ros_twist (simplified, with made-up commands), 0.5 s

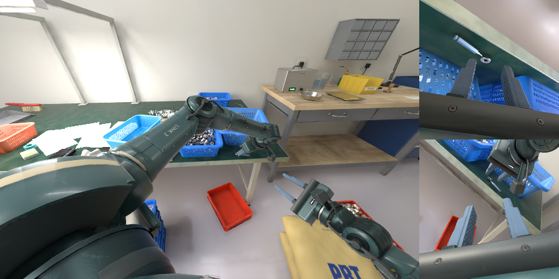R 503 76 105, 41 88 -23, 71 -15 69, 40. L 625 292 52, 19 55 -82, -94 33 1, 38. Camera 97 58 495, 63 55 -55, 65 -76 0

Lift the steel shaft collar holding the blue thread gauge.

right_twist: {linear: {x: 0.000, y: -0.002, z: -0.002}, angular: {x: 0.05, y: 0.02, z: 0.00}}
right_gripper: {position: 0.040}
left_twist: {linear: {x: 0.002, y: 0.002, z: -0.004}, angular: {x: 0.00, y: 0.00, z: 0.00}}
left_gripper: {position: 0.038}
